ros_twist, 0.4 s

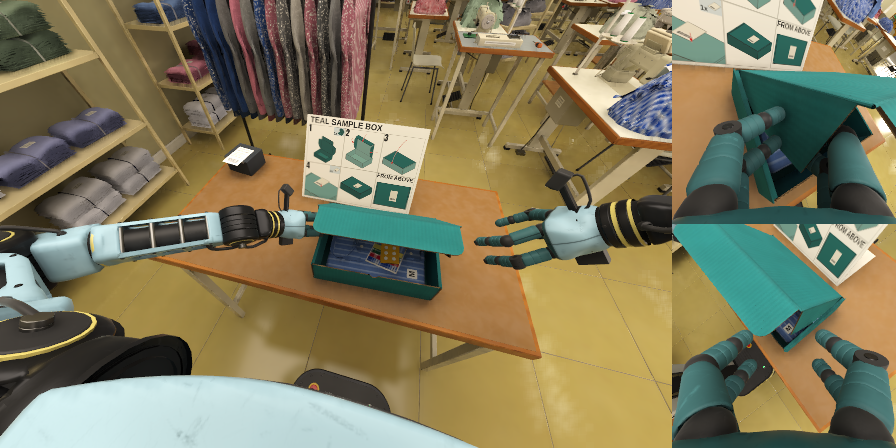R 425 -214 301, 26 52 -81, 79 -60 -12, 64, tips 19 -40 131, 19 40 131, -19 41 131, -19 -40 131. L 478 153 174, 64 -52 -56, -32 -85 42, 0, tips 18 10 129, 19 -6 128, -19 -10 129, -19 7 129. Base. Head 14 52. Camera 125 19 645, 60 15 -79, 25 -97 0

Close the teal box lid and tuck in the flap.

right_twist: {linear: {x: 0.067, y: 0.126, z: 0.066}, angular: {x: -0.55, y: -0.22, z: 0.45}}
right_gripper: {position: 0.064}
right_thumb: {thumb_x: 0.000, thumb_y: 0.000, thumb_z: 0.000}
right_index: {index_x: 0.000, index_y: 0.000, index_z: 0.000}
right_middle: {middle_x: 0.000, middle_y: 0.000, middle_z: 0.000}
right_ring: {ring_x: 0.000, ring_y: 0.000, ring_z: 0.000}
left_twist: {linear: {x: 0.000, y: 0.001, z: 0.000}, angular: {x: 0.00, y: 0.00, z: 0.00}}
left_gripper: {position: 0.000}
left_thumb: {thumb_x: 0.000, thumb_y: 0.000, thumb_z: 0.000}
left_index: {index_x: 0.000, index_y: 0.000, index_z: 0.000}
left_middle: {middle_x: 0.000, middle_y: 0.000, middle_z: 0.000}
left_ring: {ring_x: 0.000, ring_y: 0.000, ring_z: 0.000}
cmd_vel: {linear: {x: 0.000, y: 0.000}, angular: {z: 0.000}}
head: {pan: 0.00, tilt: 0.00}
